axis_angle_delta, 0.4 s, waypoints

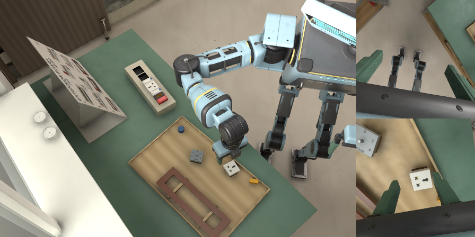R 471 -348 93, 0 0 -100, -65 76 0, 58. L 462 17 259, 0 0 -100, 0 -100 0, 110. Base. Camera 1002 -358 1204, -50 -16 -85, -23 97 -4

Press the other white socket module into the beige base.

right position: 1.7 2.3 -2.3; rotation: 0.40 -0.62 -0.68 0.3
left position: 0.0 0.0 0.0
base: 0.0 0.0 0.0
